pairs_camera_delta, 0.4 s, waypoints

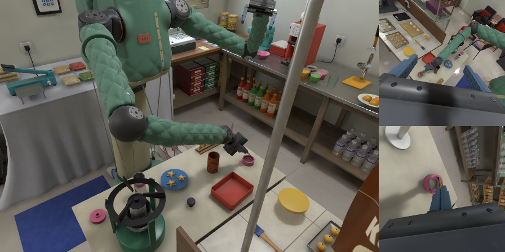R 283 126 1317, 62 42 66, 67 -72 -18, 1. L 292 -446 1119, -30 90 -33, -95 -27 15, 110. Camera 956, 2 -81 -59

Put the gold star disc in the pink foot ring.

R: position x=+11 y=+8 z=+3 rotation rx=+0.9 ry=+1.3 rz=-3.3 grip=-1 | L: position x=+0 y=+0 z=+1 rotation rx=+0.0 ry=+0.0 rz=+0.0
